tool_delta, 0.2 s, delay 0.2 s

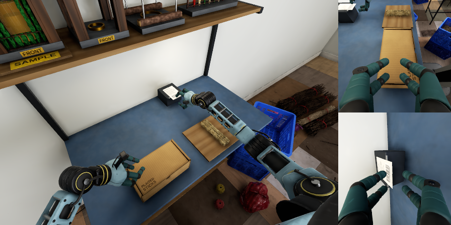R 73 657 718, -49 56 66, 33 83 -45, 32, tips 19 -24 131, 19 24 131, -19 24 131, -19 -24 131. L -122 595 259, 55 71 45, 61 3 -79, 22, tips 19 19 131, 19 -19 131, -19 -19 131, -19 19 131. Base. Camera 743, 0 74 68, 100 0 0

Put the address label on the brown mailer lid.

R502488530500500500499t500500500i500500500m500500500r500500500 L500500500500500500501t500500500i500500499m500499500r500500500 B500500500
